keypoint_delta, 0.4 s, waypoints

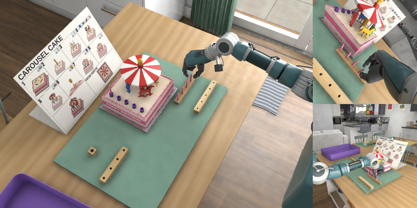R 142 1074 884, -6 100 1, -98 -6 19, 8, tips 15 31 124, 15 63 125, 6 43 74, -10 40 66, -21 39 59. Base. Camera 1143, 0 82 57, 100 0 0

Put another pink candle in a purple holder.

R501504499495500502504500500t500502500i500497500m501500499r500501499l501500499 B500500500
